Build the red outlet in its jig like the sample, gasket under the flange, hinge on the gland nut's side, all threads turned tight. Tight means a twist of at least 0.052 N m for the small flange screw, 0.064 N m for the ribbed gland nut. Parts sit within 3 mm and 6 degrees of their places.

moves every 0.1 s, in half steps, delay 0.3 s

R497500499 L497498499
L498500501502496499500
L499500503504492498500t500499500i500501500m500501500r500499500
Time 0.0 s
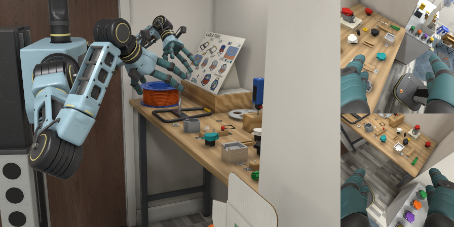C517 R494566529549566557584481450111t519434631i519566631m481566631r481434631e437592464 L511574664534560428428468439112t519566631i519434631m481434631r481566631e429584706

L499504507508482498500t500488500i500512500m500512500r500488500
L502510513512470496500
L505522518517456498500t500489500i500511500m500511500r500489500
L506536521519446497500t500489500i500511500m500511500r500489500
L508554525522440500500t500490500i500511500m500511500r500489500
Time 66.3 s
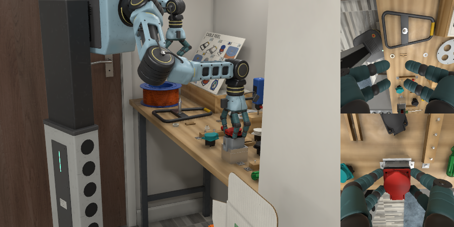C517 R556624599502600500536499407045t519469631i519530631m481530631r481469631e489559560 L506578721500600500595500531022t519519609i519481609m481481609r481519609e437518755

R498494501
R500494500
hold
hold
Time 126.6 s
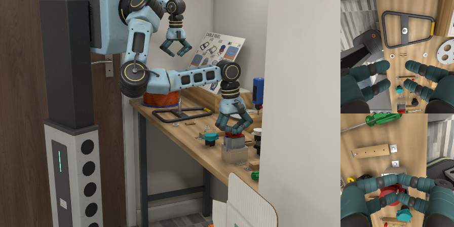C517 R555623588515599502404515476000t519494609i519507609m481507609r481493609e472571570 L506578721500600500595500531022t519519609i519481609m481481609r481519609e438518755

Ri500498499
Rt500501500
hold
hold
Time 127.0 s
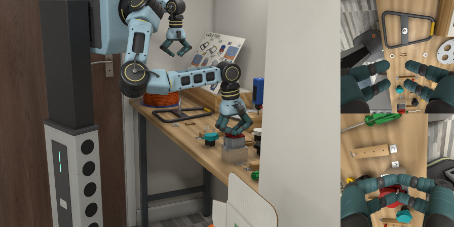C517 R555624588515599502404515476000t519494608i519507609m481507609r481493609e472571570 L506578721500600500595500531022t519519609i519481609m481481609r481519609e438518755

Rt500501499
R498500501
hold
R498502501
hold
R498502501
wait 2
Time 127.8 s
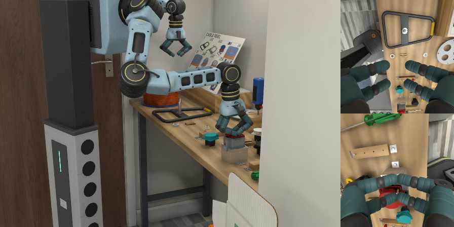C517 R555624588515599502404515476000t519494609i519507609m481507609r481493609e472572570 L506578721500600500595500531022t519519609i519481609m481481609r481519609e438518755

R497500499
hold
hold
R496500500t500500499
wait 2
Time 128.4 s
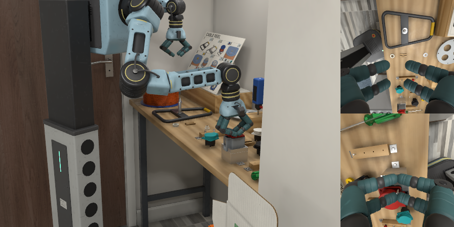C517 R555625588515599502404515476000t519494609i519507609m481507609r481493609e472572571 L506578721500600500595500531022t519519609i519481609m481481609r481519609e438518755

R497500499
hold
R497500499
hold
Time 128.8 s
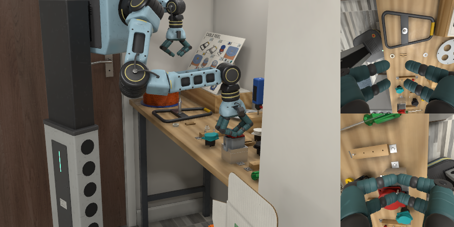C517 R555625588515599502404515476000t519493608i519506609m481507609r481493609e471572571 L506578721500600500595500531022t519519609i519481609m481481609r481519609e438518755

hold
Ri500499499m500498499r500502499
Rt500497500i500503499m500502499r500498499
Rt500493501i500507500m500506500r500494500
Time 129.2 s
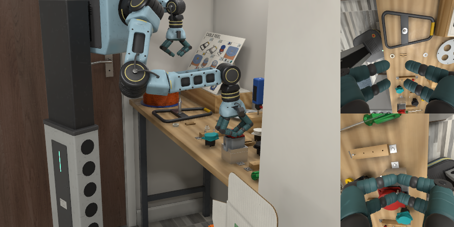C517 R555625588515599502404515476000t519493608i519506609m481507609r481493609e471572571 L506578721500600500595500531022t519519609i519481609m481481609r481519609e438518755

Rt500493501i500508500m500507500r500493500
hold
Ri500503501r500495501
Ri500501500r500496500
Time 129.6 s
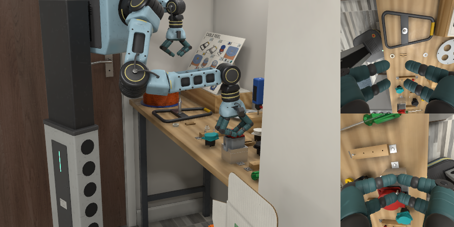C517 R555625588515599502404515476002t519490608i519509608m481508609r481492609e471572571 L506578721500600500595500531022t519519609i519481609m481481609r481519609e438518755

hold
R498496501
R498488501r500501500
R504480500
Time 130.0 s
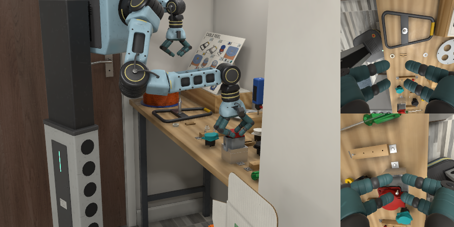C517 R555625588515599502404515476012t519486609i519514609m481514609r481486609e471572571 L506578721500600500595500531022t519519609i519481609m481481609r481519609e438518755

R517470498501498502500
R540474495500496504500
R567482491500492509500
R590500488498492510500
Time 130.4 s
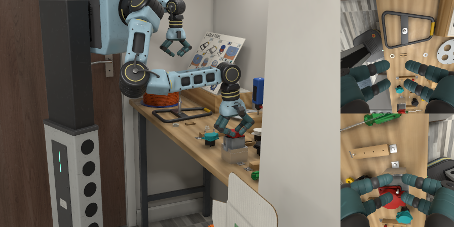C517 R555624588515599502404515476012t519486609i519514609m481514609r481485609e472572570 L506578721500600500595500531022t519519609i519481609m481481609r481519609e438518755

R607516486497490513500
R614534485496490511500
R615548484496490511500e634484531
R609560485496490511500e629484542
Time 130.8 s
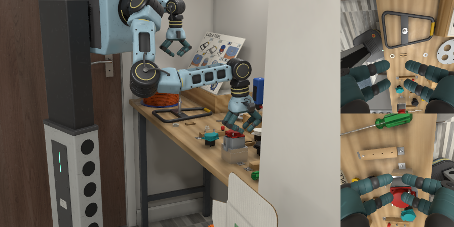C517 R563621587511599503404512473012t519486609i519514609m481514609r481486609e482571569 L506578721500600500595500531022t519519609i519481609m481481609r481519609e438518755

R598570486496490509500e622484555
R580572486496492506500
R561566487497494504500
R538552492
